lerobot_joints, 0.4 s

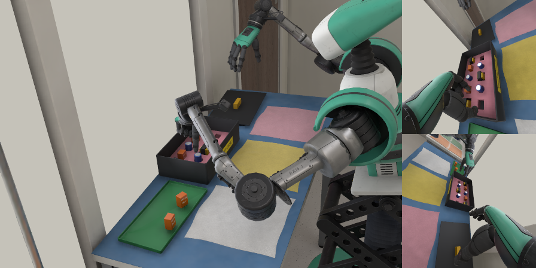R joints 71 54 -20 93 95 -103 -34, 517 -296 222, 0 0 -100, 41 91 0, 96, tips 15 -12 123, 21 106 124, 4 106 125, -13 107 122, -28 104 102. L joints 70 47 -41 102 82 -80 -19, 552 146 122, 4 0 -100, -48 88 -2, 26, tips 15 -19 124, 15 -75 125, 7 -43 74, -10 -40 66, -21 -39 60. Torso joints 168. Base. Camera -8 1250 849, 38 -78 -49, -92 -39 -8
{"right_j1.pos": 71.0, "right_j2.pos": 54.3, "right_j3.pos": -19.9, "right_j4.pos": 92.8, "right_j5.pos": 95.2, "right_j6.pos": -103.0, "right_j7.pos": -34.2, "right_grip.pos": 100, "right_thumb_x.pos": 14.9, "right_thumb_y.pos": -12.0, "right_thumb_z.pos": 123.1, "right_index_x.pos": 21.1, "right_index_y.pos": 105.6, "right_index_z.pos": 124.2, "right_middle_x.pos": 4.0, "right_middle_y.pos": 106.3, "right_middle_z.pos": 125.3, "right_ring_x.pos": -12.5, "right_ring_y.pos": 106.7, "right_ring_z.pos": 121.6, "right_little_x.pos": -28.1, "right_little_y.pos": 104.4, "right_little_z.pos": 102.2, "left_j1.pos": 69.6, "left_j2.pos": 46.8, "left_j3.pos": -40.7, "left_j4.pos": 102.4, "left_j5.pos": 82.1, "left_j6.pos": -79.9, "left_j7.pos": -18.9, "left_grip.pos": 27, "left_thumb_x.pos": 14.7, "left_thumb_y.pos": -18.5, "left_thumb_z.pos": 124.2, "left_index_x.pos": 15.1, "left_index_y.pos": -75.2, "left_index_z.pos": 125.4, "left_middle_x.pos": 6.6, "left_middle_y.pos": -43.4, "left_middle_z.pos": 74.0, "left_ring_x.pos": -9.9, "left_ring_y.pos": -40.1, "left_ring_z.pos": 65.7, "left_little_x.pos": -21.5, "left_little_y.pos": -39.3, "left_little_z.pos": 59.6, "t1.pos": 167.8, "forward.pos": 0.0, "left.pos": 0.0, "turn_left.pos": 0.0}

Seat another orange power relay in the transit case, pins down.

{"right_j1.pos": 71.1, "right_j2.pos": 54.3, "right_j3.pos": -19.9, "right_j4.pos": 92.8, "right_j5.pos": 95.2, "right_j6.pos": -103.0, "right_j7.pos": -34.1, "right_grip.pos": 100, "right_thumb_x.pos": 14.9, "right_thumb_y.pos": -12.0, "right_thumb_z.pos": 123.1, "right_index_x.pos": 21.1, "right_index_y.pos": 105.6, "right_index_z.pos": 124.2, "right_middle_x.pos": 3.9, "right_middle_y.pos": 106.3, "right_middle_z.pos": 125.3, "right_ring_x.pos": -12.6, "right_ring_y.pos": 106.7, "right_ring_z.pos": 121.6, "right_little_x.pos": -28.2, "right_little_y.pos": 104.3, "right_little_z.pos": 102.2, "left_j1.pos": 65.3, "left_j2.pos": 57.2, "left_j3.pos": -36.9, "left_j4.pos": 105.5, "left_j5.pos": 84.2, "left_j6.pos": -77.1, "left_j7.pos": -8.2, "left_grip.pos": 27, "left_thumb_x.pos": 14.7, "left_thumb_y.pos": -18.6, "left_thumb_z.pos": 124.2, "left_index_x.pos": 15.1, "left_index_y.pos": -75.2, "left_index_z.pos": 125.4, "left_middle_x.pos": 6.6, "left_middle_y.pos": -43.6, "left_middle_z.pos": 73.3, "left_ring_x.pos": -9.9, "left_ring_y.pos": -40.1, "left_ring_z.pos": 65.8, "left_little_x.pos": -20.9, "left_little_y.pos": -39.4, "left_little_z.pos": 59.0, "t1.pos": 167.6, "forward.pos": 0.2, "left.pos": 0.2, "turn_left.pos": 0.0}
